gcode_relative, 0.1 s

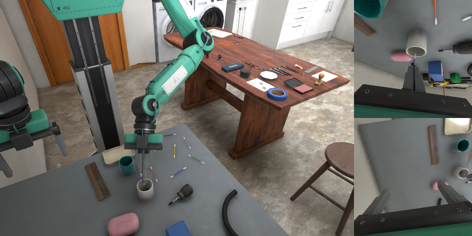R 524 -293 242, 0 0 -100, 0 100 0, 110. L 588 -58 102, 58 -40 -71, 58 82 1, 1. Camera 1021 -206 650, -68 43 -60, 54 84 -1

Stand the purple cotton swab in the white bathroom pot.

T2 G91 G1 X0.4 Y0.6 Z-10.5 A0.0 B0.0 C0.0 S0.3
